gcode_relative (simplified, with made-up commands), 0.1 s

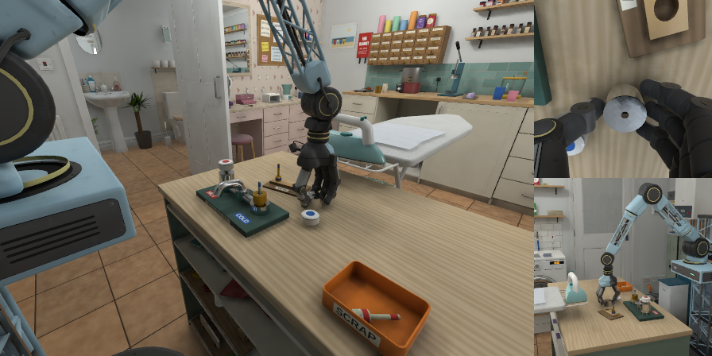R 665 -41 31, 0 0 -100, 100 -3 0, 49, tips 0 -35 176, 30 29 178, 0 37 179, -30 29 178. Camera 129 -455 386, 59 70 -40, 76 -65 -1

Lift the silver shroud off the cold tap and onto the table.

G91 G1 X-0.4 Y0.2 Z11.0 A0.0 B0.0 C-0.5 S52.7
M100 (thumb) 0.0 -1.5 0.0
M100 (index) 0.0 1.6 0.0
M100 (middle) 0.0 2.0 0.0
M100 (ring) 0.0 1.4 0.0
